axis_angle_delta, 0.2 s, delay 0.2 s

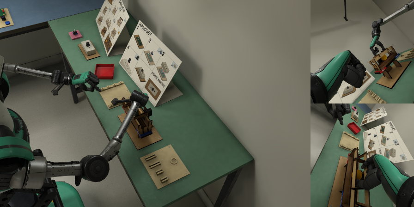R 597 -15 151, 5 -2 -100, 38 92 0, 25, tips 15 19 124, 15 75 126, 7 43 74, -10 41 66, -21 39 60. L 486 186 158, 64 -53 -56, -42 37 -83, 0, tips 23 -44 83, 17 -48 125, 6 -43 77, -10 -39 70, -22 -39 61. Base. Camera 183 -857 1266, 35 56 -75, 87 -49 4

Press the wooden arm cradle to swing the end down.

right position: -0.1 -0.1 0.5; gripper: 1.6; thumb: 0.0 0.8 -0.1; index: 0.0 -0.9 -0.2; middle: 0.0 0.0 -0.1; ring: 0.0 0.0 -0.1; little: 0.0 0.0 -0.1
left position: 1.5 -1.5 -0.9; rotation: -0.82 -0.58 0.00 0.5; thumb: -0.1 0.1 -0.2; index: 0.0 0.0 0.0; middle: 0.0 0.0 -0.2; ring: 0.0 0.0 -0.3; little: 0.1 0.0 -0.1
base: 0.0 0.0 0.0
